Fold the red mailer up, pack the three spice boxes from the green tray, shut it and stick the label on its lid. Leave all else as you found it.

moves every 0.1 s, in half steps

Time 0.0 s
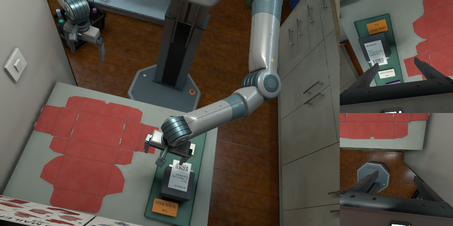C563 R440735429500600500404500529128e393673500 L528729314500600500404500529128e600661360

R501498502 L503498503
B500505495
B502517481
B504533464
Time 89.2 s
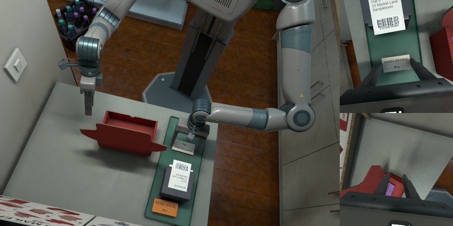C563 R453727357493593463492537593044e460706456 L554762335494597478403500523099e642681345

L502476501e495486489
L502450501e497474483
R500498503 L500418500e499462477
L500398503e499456477
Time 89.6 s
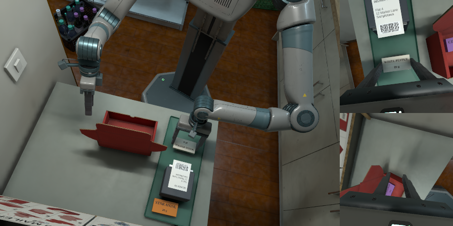C563 R453727357493593463492537593044e460706456 L554754335494597478403499523099e642677343

L495388504e493454475
L486390505e482456474
L467408508500498500500e458468477
L443430511e432480481
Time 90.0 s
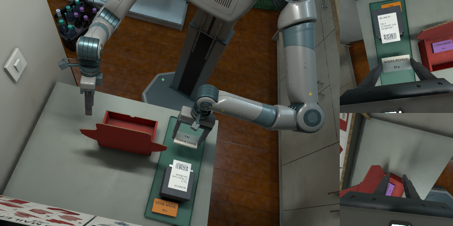C563 R453727357493593463492537593044e460706456 L551737336494597478403499522099e640670339

L417458516500496500500
L395480518
L382494523500496500500
L378500522498496499500
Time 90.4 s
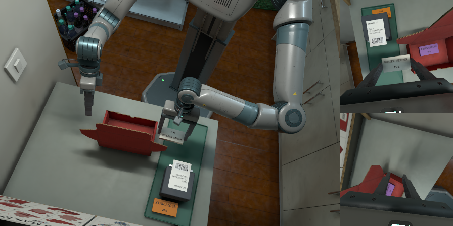C563 R453727357493593463492537593044e460706456 L534734338495598478402500520099e624671337

L375502523e366508514
L375502523499496502500e370504519
L375502523499496502500e372500523
L375504523499496502500
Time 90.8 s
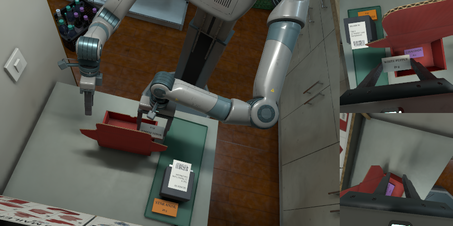C563 R452727357493593463492537593044e460706456 L513734342496597478402500518099e602672340

L376504521499496502500
L379506516499496502500
L402526498
L432544481499498502500
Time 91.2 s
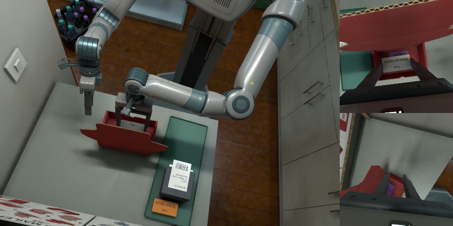C563 R452727357493593463492537593044e460706456 L494737343497597478401501516099e582672347

L466542475
hold
L500508493
hold
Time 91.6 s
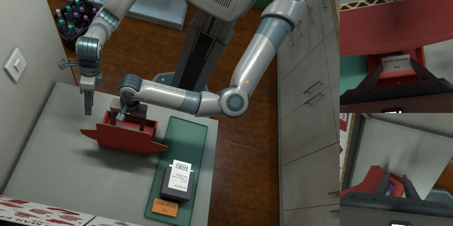C563 R452727357493593463492537593044e460706456 L491742340497597477401500515099e578673349

hold
hold
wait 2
R504498501 L506498499
hold
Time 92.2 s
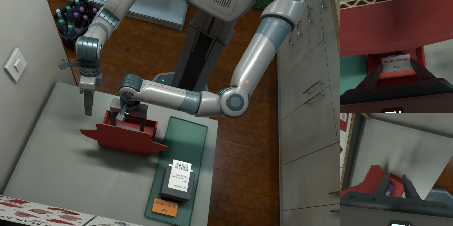C563 R452727357493593463492537593044e460706456 L491742340497597477401500515099e578673349

hold
hold
R503498500
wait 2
L504526498
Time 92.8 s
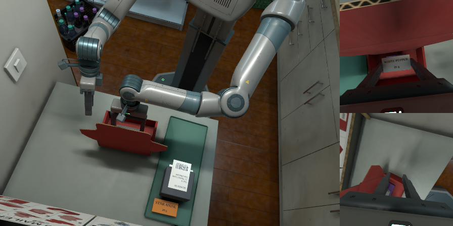C563 R453727357493593463492537593044e460706456 L491742340496597477401500515099e578673349

L504552495e496518512
L504576495e496526519
L502578497
L503564500
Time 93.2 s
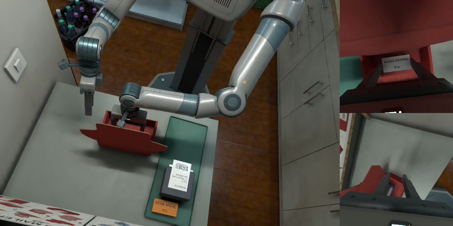C563 R453727357493593463492537593044e460706456 L491754339497597478401500515099e578677352

L503546500499500502511
hold
hold
L502500501
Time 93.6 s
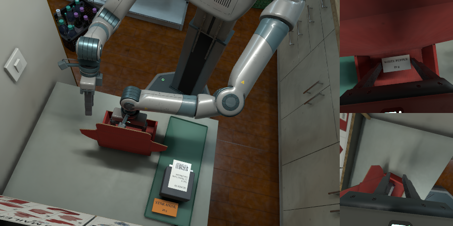C563 R453727357493593463492537593044e460706456 L491758339496597477401500515110e578680353

hold
hold
L502468504
L504436508
L506404522
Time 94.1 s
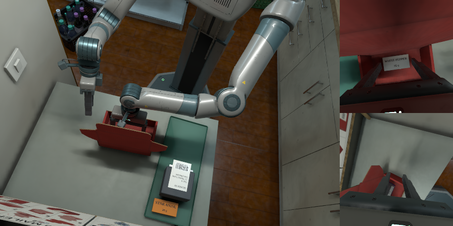C563 R453727357493593463492537593044e460706456 L491752340496597477401500515110e578679352

L514394535e506460472
L533404536
L556422526
L587452509
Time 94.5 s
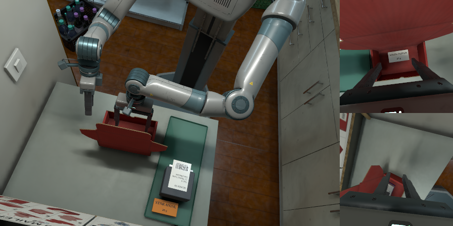C563 R452727357493593463492537593044e460706456 L497738345496597477401499516110e582673347

L612474495
L631490486
L635496484e622500468
L635498484501500498500
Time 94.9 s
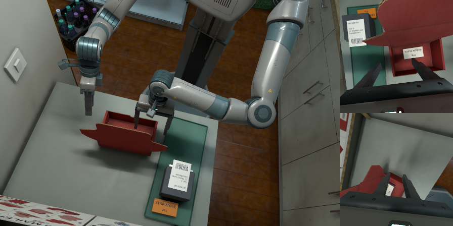C563 R453727357493593463492537593044e460706456 L517735343496597477401499515110e600674341

L632498485501502498500
L634498486
L633496483
L629496482e628482494
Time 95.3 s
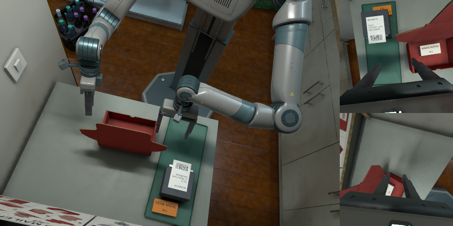C563 R453727357493593463492537593044e460706456 L539735340495597477401499517110e623673338

L621496476e620476498
L597498464e599474500
L570498447e574474500
L534500426500502500500
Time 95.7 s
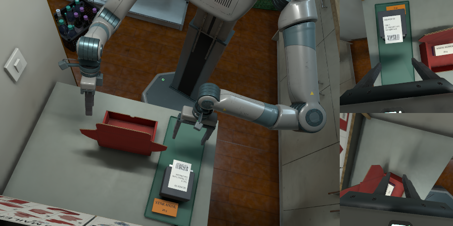C563 R453727357493593463492537593044e460706456 L555735333496597477401499517110e641669338

L502500405
L475500391
L461500383
L456500379498500499500
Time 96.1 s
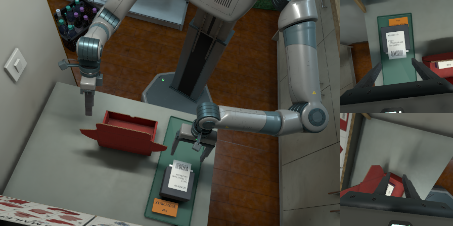C563 R453727357493593463492537593044e460706456 L551736315496597478402499517110e640666337

L454500380e435484485
L455498378e429482486
L455498378497502500500e425482488
L455498378e415484491
